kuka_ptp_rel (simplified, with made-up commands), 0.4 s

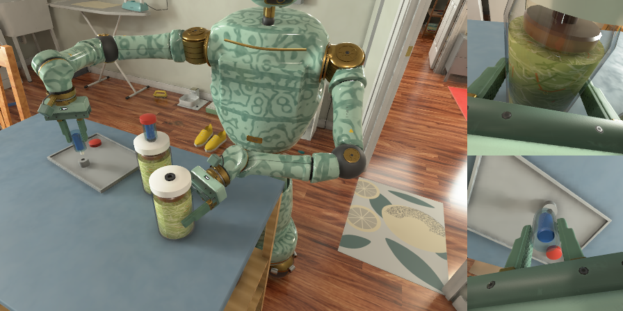R joints 90 74 -73 95 -133 118 129, 485 -465 115, 0 0 -100, 51 -86 0, 33. L joints 68 16 -87 97 -1 -60 -82, 600 -80 66, 85 -48 -23, -49 -87 0, 93. Torso joints 251. Base. Camera 1023 205 594, -77 -25 -59, -33 94 3

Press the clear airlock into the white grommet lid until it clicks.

R: PTP_REL {A1 10.46, A2 -9.03, A3 -3.28, A4 1.32, A5 -2.59, A6 10.36, A7 4.75}
R: GRIP(0.3)
L: PTP_REL {A1 0.13, A2 0.00, A3 0.07, A4 0.23, A5 0.26, A6 -0.24, A7 -0.13}
L: GRIP(86.1)
SET_torso({t1 -1.2})
